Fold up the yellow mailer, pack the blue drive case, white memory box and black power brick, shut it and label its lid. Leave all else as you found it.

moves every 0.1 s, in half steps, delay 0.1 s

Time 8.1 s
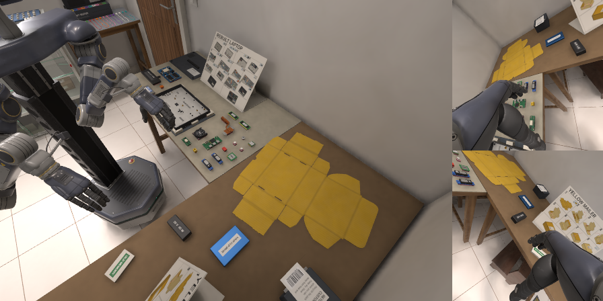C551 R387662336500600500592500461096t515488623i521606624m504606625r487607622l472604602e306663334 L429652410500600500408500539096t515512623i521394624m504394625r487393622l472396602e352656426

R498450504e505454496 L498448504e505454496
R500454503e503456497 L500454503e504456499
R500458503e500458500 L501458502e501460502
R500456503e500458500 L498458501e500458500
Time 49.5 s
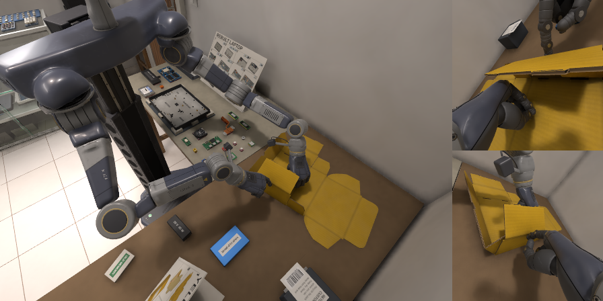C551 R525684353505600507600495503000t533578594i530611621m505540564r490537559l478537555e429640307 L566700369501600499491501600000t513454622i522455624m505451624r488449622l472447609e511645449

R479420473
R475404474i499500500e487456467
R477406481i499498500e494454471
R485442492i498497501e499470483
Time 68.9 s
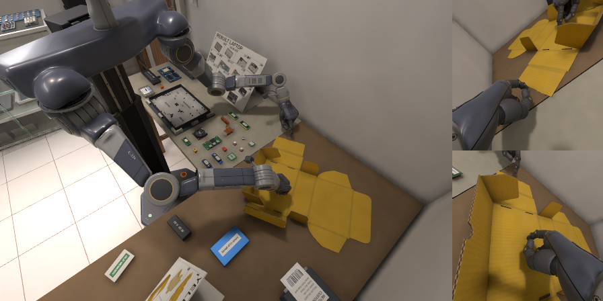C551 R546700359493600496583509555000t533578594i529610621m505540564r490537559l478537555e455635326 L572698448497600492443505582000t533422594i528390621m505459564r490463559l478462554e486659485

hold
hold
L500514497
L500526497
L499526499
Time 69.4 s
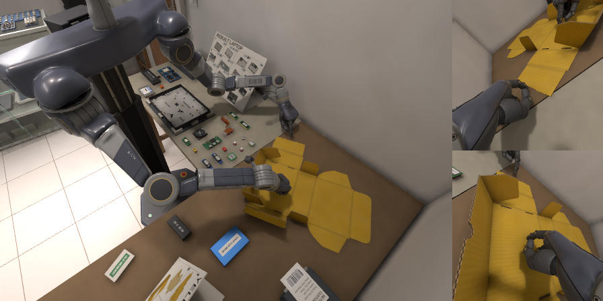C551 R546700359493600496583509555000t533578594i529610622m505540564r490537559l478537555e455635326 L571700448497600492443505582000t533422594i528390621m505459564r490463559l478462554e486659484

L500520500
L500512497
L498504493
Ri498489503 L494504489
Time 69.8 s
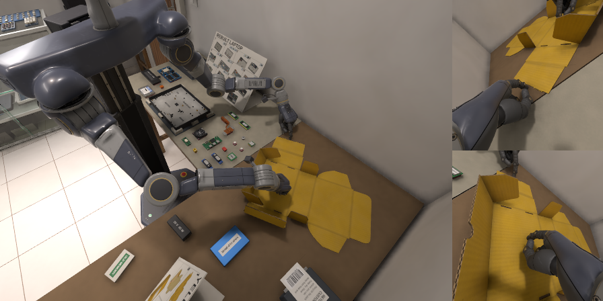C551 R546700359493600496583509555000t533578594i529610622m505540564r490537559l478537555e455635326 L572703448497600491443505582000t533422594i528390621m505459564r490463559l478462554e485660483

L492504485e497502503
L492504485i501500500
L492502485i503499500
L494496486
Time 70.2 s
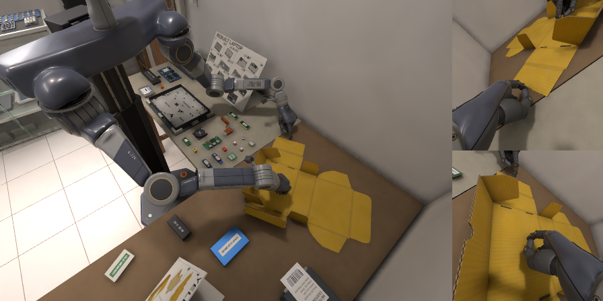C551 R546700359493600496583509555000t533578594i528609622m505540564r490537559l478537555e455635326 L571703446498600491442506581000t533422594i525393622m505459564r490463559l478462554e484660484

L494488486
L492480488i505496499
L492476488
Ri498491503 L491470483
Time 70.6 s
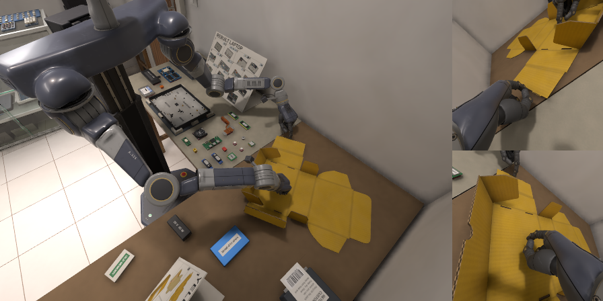C551 R546700359493600496583508555000t533578594i529609622m505540564r490537559l478537555e455635326 L571700446497600492442505581000t533422594i524394623m505459564r490463559l478462554e484660484

L489466479i507493497
Ri499491503 L486464471
L483464463i509492496
Ri499491503 L477468451i509492497
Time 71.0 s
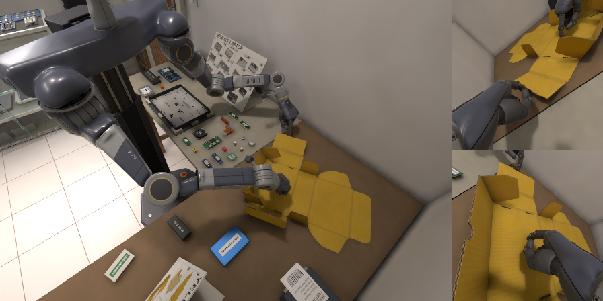C551 R546700359493600496583509555000t533578594i529610621m505540564r490537559l478537555e455635326 L569691442498600492441505581000t533422594i524395623m505459564r490463559l478462554e485660484

L472474442i510491496
L470488435i511491496
L472502433i512491496
L478512444i507496498e501504490
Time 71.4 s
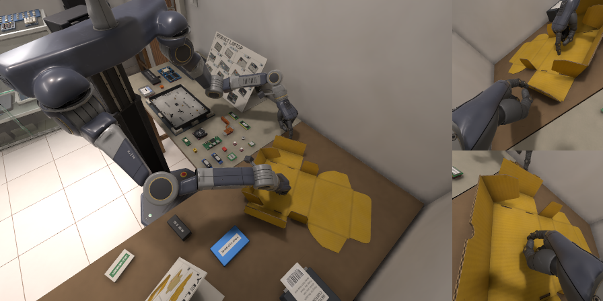C551 R546700359492600496583509555000t533578594i528611621m505540564r490537559l478537555e455635326 L564685432498599490442507581000t533422594i533385618m505459564r490463559l478462554e484661482

L484512458i505499499e500502494
L491504481i501500500
L497492500i499501500
Ri498489503 L508478524i498502501
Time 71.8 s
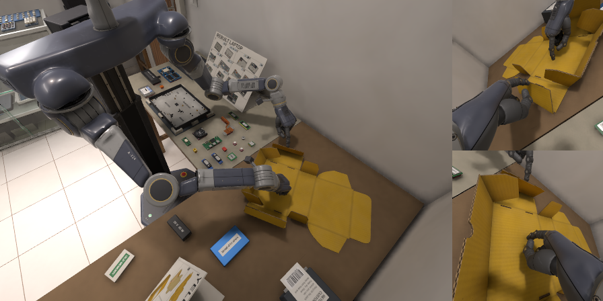C551 R546700358492600496583509555000t533578594i529611621m505540564r490537559l478537555e455635326 L562687425497600492443505582000t533422594i538383617m505459564r490463559l478462554e484662480

L519470544i497502501
L530490568i497504502
L538518583i493505503
L530552571
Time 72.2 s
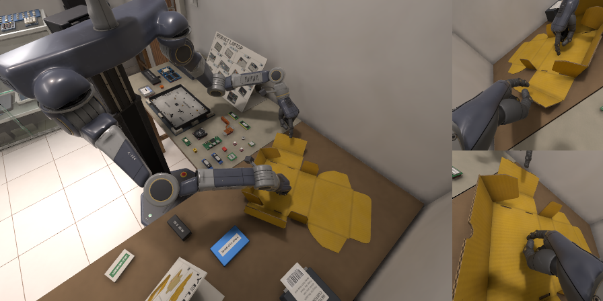C551 R546700359493600496583509555000t533578594i529610621m505540564r490537559l478537555e455635326 L567684437497600492443505582000t533422594i534387619m505459564r490463559l478462554e486659484

L519572544
L502562504
Ri498490503 L487538469e485512489
L480524454
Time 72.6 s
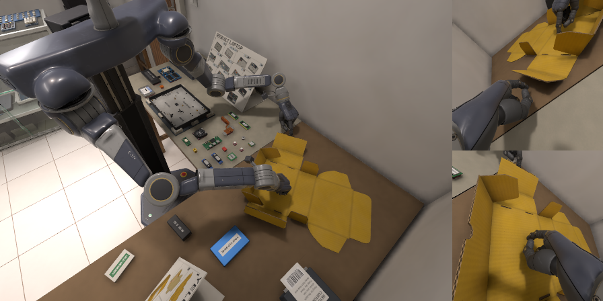C551 R546700359493600496583509555000t533578594i529610621m505540564r490537559l478537555e455635326 L569697442496600492443505582000t533422594i529390621m505459564r490463559l478462554e484660483

L480518454
L481516456
L483514460
L484510467
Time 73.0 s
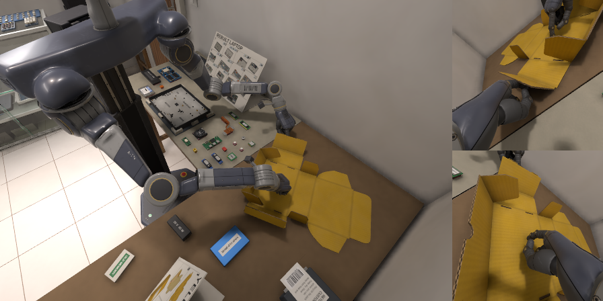C551 R546700359493600496583509555000t533578594i529610621m505540564r490537559l478537555e455635326 L565701434497600492443505582000t533422594i529390621m505459564r490463559l478462554e482662480

L487504472i499500500
Ri498490504 L492496482
L495488490i502498499
L497482492
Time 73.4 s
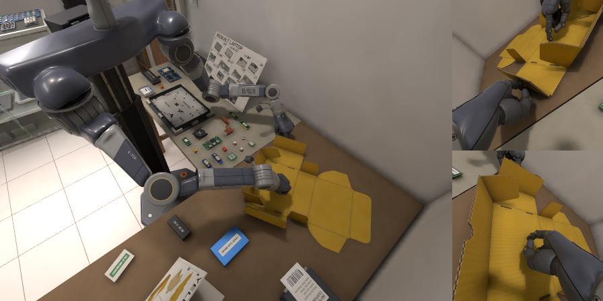C551 R546700359493600496583509555000t533578594i528609622m505540564r490537559l478537555e455635326 L564701430497600492442505582000t533422594i525393623m505459564r490463559l478462554e480664478

L495476490i504496498
Ri499491503 L492470488i504495498
L492466485i505494498
Ri499492502 L489464476
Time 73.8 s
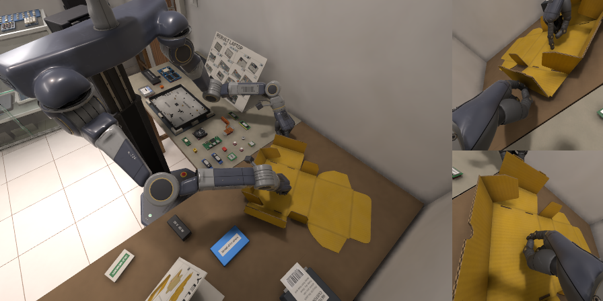C551 R546700359493600496583509555000t533578594i529609622m505540564r490537559l478537555e455635326 L563695429497600492442505581000t533422594i525393622m505459564r490463559l478462554e481664479

Ri499491502 L486464468i506494497
Ri499492502 L481468458e511494502
L479474451i507492497
Ri499491503 L479480451i506496498
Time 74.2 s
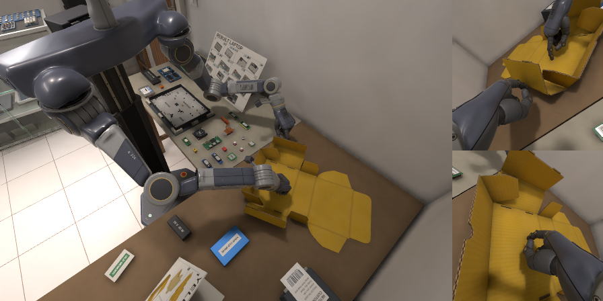C551 R546700359492600496583509555000t533578594i529610621m505540564r490537559l478537555e455635326 L560687421497600492442505582000t533422594i530389620m505459564r490463559l478462554e483663479

L479484451i504497499
L480490454i502499499
L481494458
Ri498490503 L488488475i501500500
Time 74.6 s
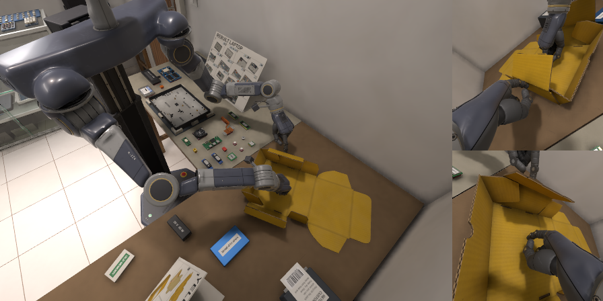C551 R546700359492600496583509555000t533578594i529610621m505540564r490537559l478537555e455635326 L556685412497600492443505582000t533422594i531388620m505459564r490463559l478462554e484663477

L498478496i501499500
L508448518i500499500
L513418533i499500500
L510402536e547462529
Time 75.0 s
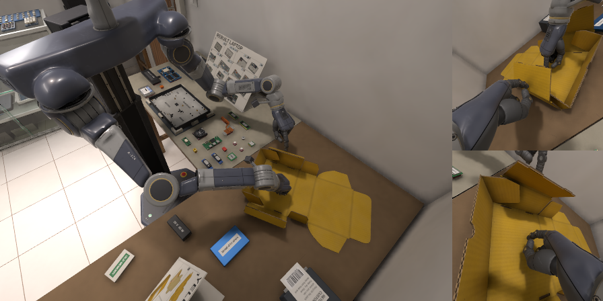C551 R546700359493600496583509555000t533578594i529610621m505540564r490537559l478537555e455635326 L556677413497600492443505582000t533422594i531388620m505459564r490463559l478462554e486662477

L504406528i498502501e545460528
L501442517
hold
Ri498490504
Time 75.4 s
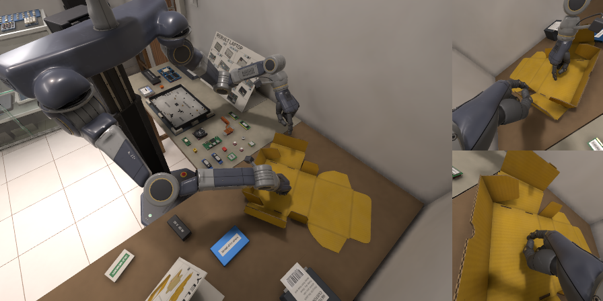C551 R546700359493600496583509555000t533578594i529610621m505540564r490537559l478537555e455635326 L557661418497600492443505582000t533422594i529390621m505459564r490463559l478462554e494655482

L500500497
hold
Lt499506508i497501501
Ri498491503 Lt497526523i493502502m500500503r500499501
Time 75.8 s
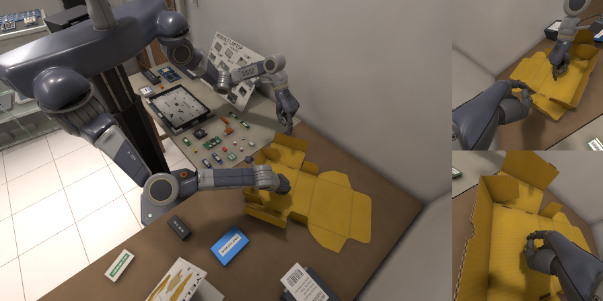C551 R546700359493600496583509555000t533578594i529610622m505540564r490537559l478537555e455635326 L557661418497600492443505582000t533422595i529390621m505459564r490463559l478462554e495654482

Ri498490503 Lt491563531i492504502m501499506r500499503l501500501
Lt486570523i490504502m501497509r500498506l501499503
Lt487558508
Ri498491502 Lt490534497i495501500m500498504l501500502
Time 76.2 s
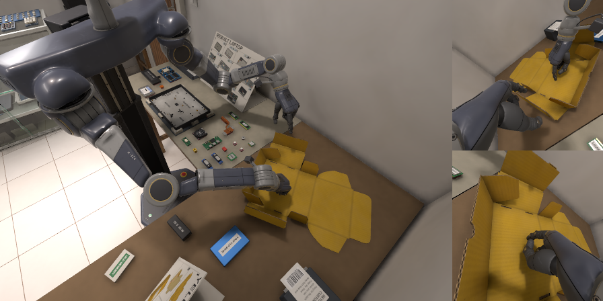C551 R546700359493600496583509555000t533578594i529610622m505540564r490537559l478537555e455635326 L557661418497600492443505582053t520493627i517394624m506457573r490461564l479462557e495654482

Lt495519495l500500502
L500500500t497510497r500499501
Lr500499501
Ri498490503 Ll500499501
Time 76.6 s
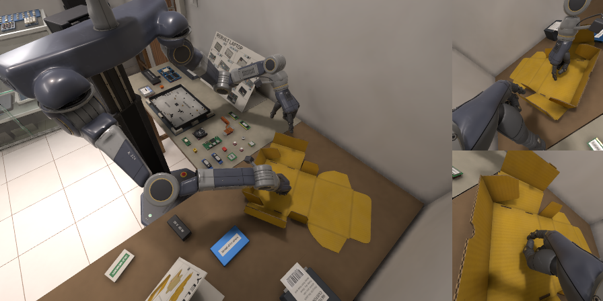C551 R546700359492600496583509555000t533578594i529610621m505540564r490537559l478537555e455635326 L557661418497600492443505582072t515512623i515394624m506456574r490460565l478462559e495654482

Lr500500501
hold
Ri498489504
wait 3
L513502482500506494500t500488502i500513502
L527502468500510489500t500483502i500518502
L531502463501512487500t500485501i500516501
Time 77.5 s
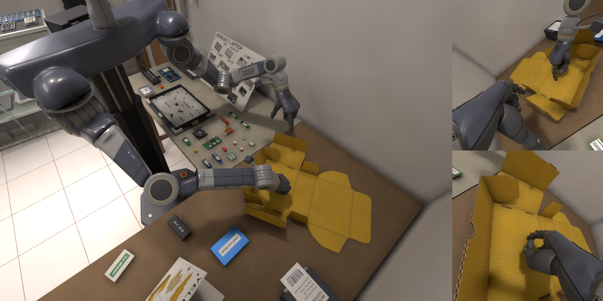C551 R546700359493600496583509555000t533578594i528610621m505540564r490537559l478537555e455635326 L558661417498600492445506583068t515510624i515397624m506456574r490460566l478461559e495654481

L530504465499512486500t500490500i500512500
L528504463499512486500t500490500i500511500
L530502465499512486500t500487500i500512500
L530502465499512486500i500512500
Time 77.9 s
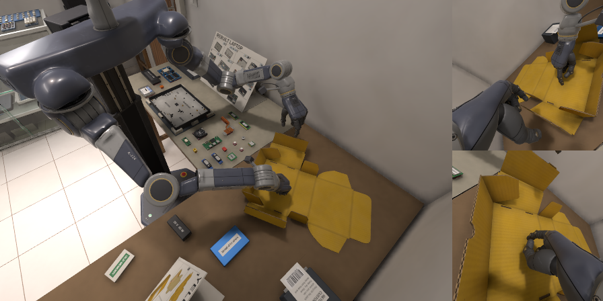C551 R546700359493600496583509555000t533578594i529610621m505540564r490537559l478537555e455635326 L565661409507599492453511588040t515492625i515417625m506456574r490460566l478461559e500652478

Ri499489503 L528502463499512486500t500491500i500511500
L529502462499510486500t500491500i500505500
L531504463499510486500t500501500
L530504465499512486500t501493498i501511498m500500499r500500499l501500499
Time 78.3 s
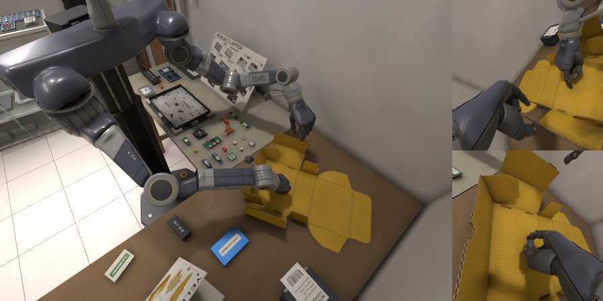C551 R546700359493600496583509555000t533578594i529610621m505540564r490537559l478537555e455635326 L573662400518598490464516592020t515478625i515430626m506456574r490460566l478461559e505649473

L528502466499512486500t500496500i500503500m500500501r499500500l501500500
L528504466499512486500t501490498i501507498m500500499r500500499
L528506466499512486500t501481495i502515495m500500497r500500497l500499498e516486485
L527508468499512486500t499500500i499497500m500500501r500500501l500500501e515488487
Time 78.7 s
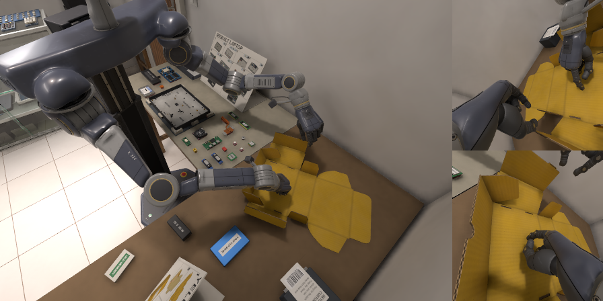C551 R546700359493600496583509555000t533578594i529610621m505540564r490537559l478537555e455635326 L580663393526596488474519595012t515474624i516436625m506457574r490460566l479461559e508647470

Ri498490504 L526514472499512486500t499505502m500500502r500500501l500500501
L524520473498508490500m500500502
L524528476t500504501i499496501
Ri498490503 L522538482
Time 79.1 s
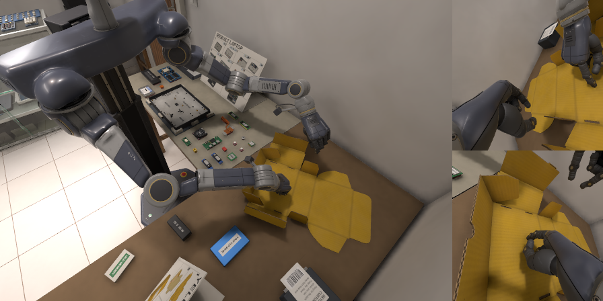C551 R546700359493600496583509555000t533578594i529610622m505540564r490537559l478537555e455636326 L586666386534593485483522596012t515473625i515434625m506456574r490460566l479461560e511645465

L519544485501500499500
L516546488
L514544488
L508526494
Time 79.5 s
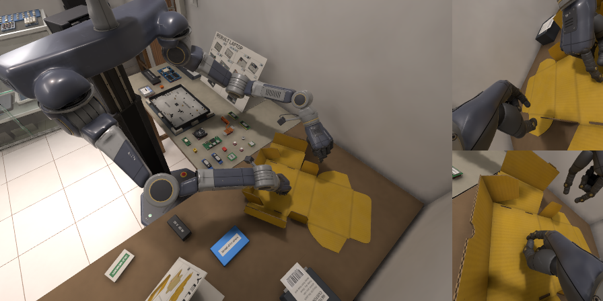C551 R546700359493600496583508555000t533578594i529610622m505540564r490537559l478537555e455636326 L591676383534593486484521596013t515473624i515433625m506457574r490460566l479461560e511645461

L503508497
hold
hold
L500514500t500495500i500503500
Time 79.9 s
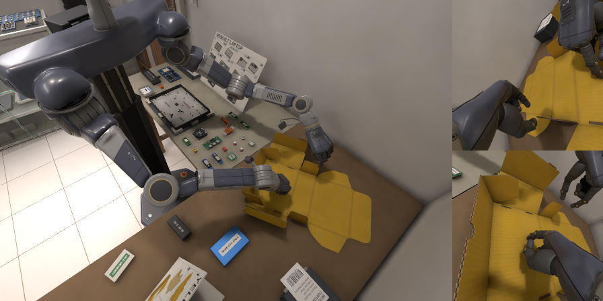C551 R546700359493600496583508555000t533578594i529610622m505540564r490537559l478537555e455636326 L592678382535593486484521596013t515473624i515433625m506457574r490460566l479461560e511646460

Ri498490502 L500528500i500504500
L499534501t500495500i500504500
L499534501t500497500i500505500
Ri498489503 L500534500t501496499i501504499
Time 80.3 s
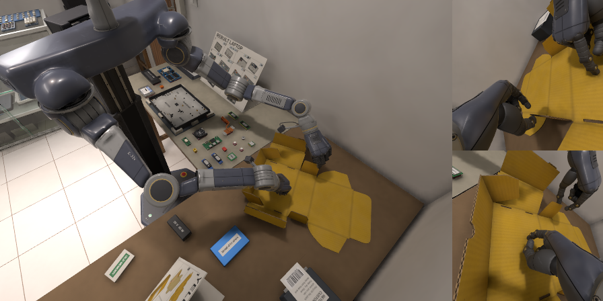C551 R546700359493600496583509555000t533578594i529610621m505540564r490537559l478537555e455636326 L592684382535593486484521596007t515468624i515437625m506457574r490460566l479461560e510647459

L500532500t500499500i500502500
L500518500t501494499i501505499m500500499l500500499
Ri498488504 Lt500501501i500500501m500499500l501500500
L499500501t500495499i500505499m500500499r500500499l500500499
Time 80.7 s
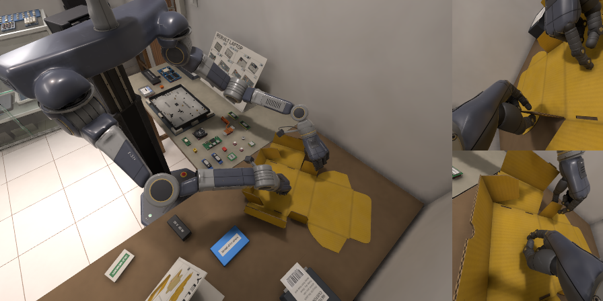C551 R546700359492600496583509555000t533578594i529610621m505540564r490537559l478537555e455636326 L592689382535593485484521596000t515465624i516442625m506457574r490460566l478461559e509648458

Lt500498501i500502501m500500501r500500501l500500501
Lt499496500i500504500r500500501
Lt500501500i501503500
Lt500498499i500502499
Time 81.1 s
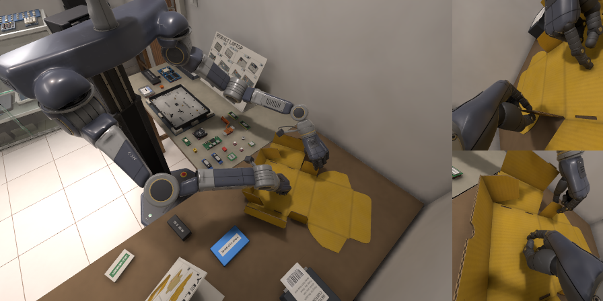C551 R546700359493600496583509555000t533578594i529610621m505540564r490537559l478537555e455636326 L592689382535593486484521596000t515463625i516444626m506457574r490460567l478461560e509648458

Ri498488504 Lt501491497i501508497m500500498r500500498l501500499
Lt502483494i502514494m500500497r500500497l501500497
Lt503479492i503518492m500500497
Ri498489504 L494494500m500500497r500500497l501500497
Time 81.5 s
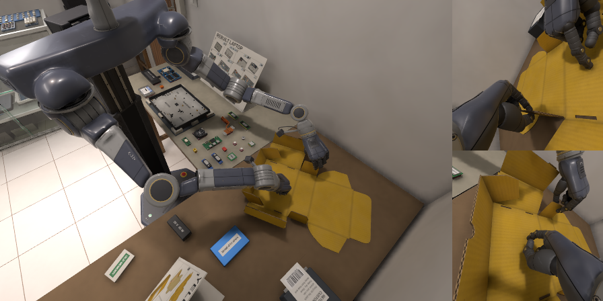C551 R546700359493600496583509555000t533578594i529610621m505540564r490537559l478537555e455636326 L592689382535593486484521596000t514461624i516446625m506456572r490460565l479461558e509648458

L489488500m500500497r500500497l501500497
L482482505t503483493m500500497r500500497e494504519
L475480510t504483493m500500497r500500497l500500498e490508523
L467478513m500500497r500500497l500500498e483514525
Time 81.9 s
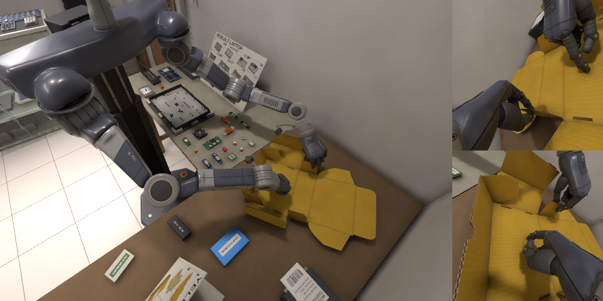C551 R546700359493600496583508555000t533578594i529610622m505540564r490537559l478537555e455636326 L588687384535593486483521596000t513458623i520447625m506456568r490460561l479461555e507650462

L460480515
Ri497490503 L454484518t507484494i500517492m500500497r500499497l500499498
L448490518
L448500518
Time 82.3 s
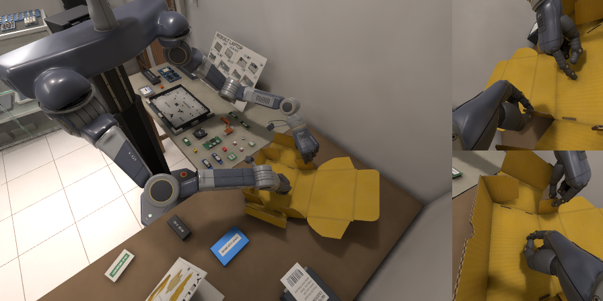C551 R546700359493600496583508555000t533578594i529609622m505540564r490537559l478537555e455636326 L580684387535593486483521596000t511458623i517447625m506456565r490460558l479460553e502654466

L450506519t511484493i503516493m500499498r499499499l500499499
Ri498491503 L454512518
L461516513
L468518511t511484494r500498499l500499499
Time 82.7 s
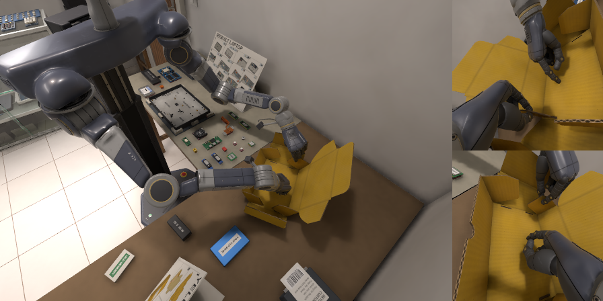C551 R546700359493600496583508555000t533578594i529609622m505540564r490537559l478537555e455636326 L571686390535592485483522596000t511458623i516446625m506455563r490459557l478459551e493660470

Ri498491502 L473518508
L485516505
R490516496 L493514502
R487480496e508478494 L494516500t512484493
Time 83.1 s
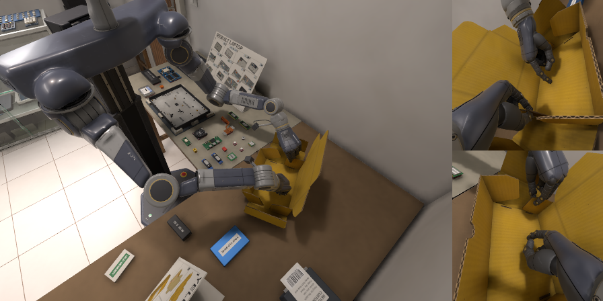C551 R546700359492600496583509555000t533578594i529611621m505540564r490537559l478537555e455636326 L567689392535592485484522596000t512458623i517446625m506455563r490457556l478458551e488663470

R486440498e506464478 L497518500
R487416493494504503500i500499501e501462469
R482422487493508502500i501507498e493468466
R480448490490518499500i502508498e489478471
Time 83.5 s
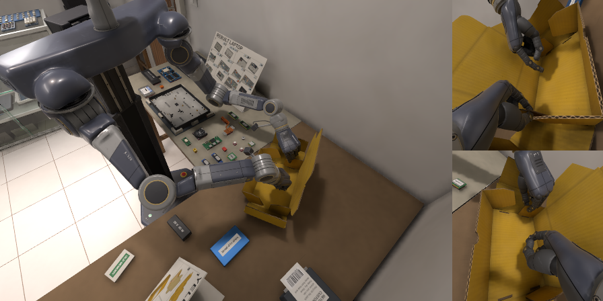C551 R543687357489599492584513553000t533578594i527603624m505540564r490537559l478537555e455630321 L567690392535592485484522596000t513458623i517447625m506455563r490457556l478458551e487663470

R480470498487528496500
R479480500486532495500
R479482497486532495500
R481484497486532495500
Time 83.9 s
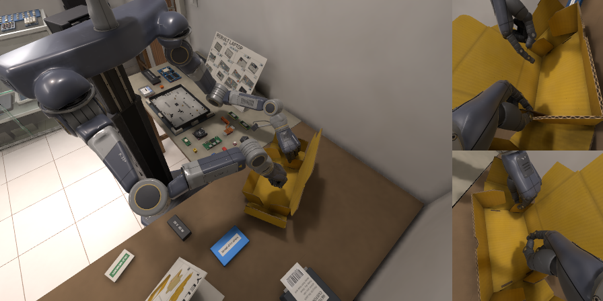C551 R538680356490598485593514533000t533578594i529610622m505540564r490537559l478537555e452627316 L567690392535592485484522596000t513458623i517447625m506455563r490457556l478458551e487663470

R481488494486532495500
R481488494487532493500
R484488494487532493500e510488504
R486490495486532495500
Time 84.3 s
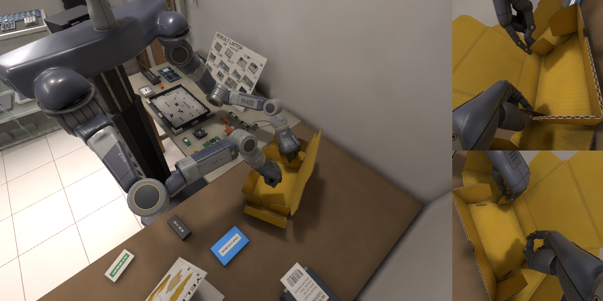C551 R534677354490597477599512508000t533578594i529610622m505540564r490537559l478537555e452626315 L567690392535592485484522596000t513458623i517447625m506455563r490457556l478458551e487663470

R486490495484532494500
R486492495484532494500
R488492495486532495500
R490492496487532493500
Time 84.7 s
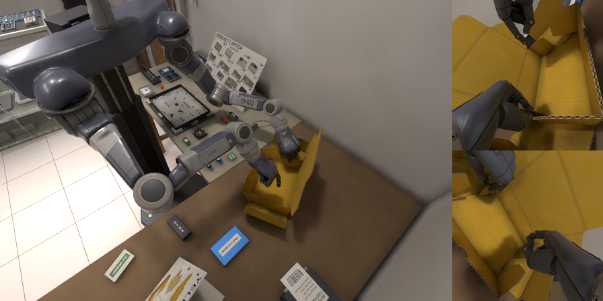C551 R531675352488594468598506482000t533578594i529610622m505540564r490537559l478537555e455624317 L567690392535592485484522596000t513458623i517447625m506455563r490457556l478458551e487663470

R491492495486532495500
R491494495486532495500
R493494493484532494500e522492529
R494494492486532495500e523494532
